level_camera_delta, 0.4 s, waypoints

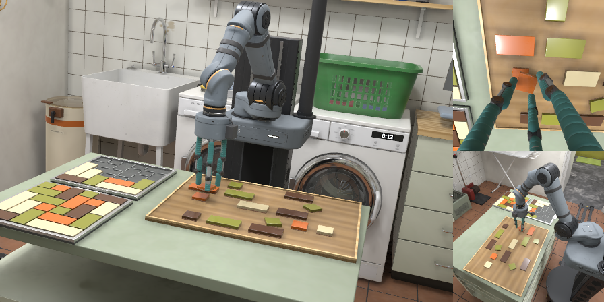R -5 511 1444, 0 100 -1, 87 0 50, 48. Camera 573, 3 27 96, 100 -9 0

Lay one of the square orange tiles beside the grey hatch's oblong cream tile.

R396498541501551500491
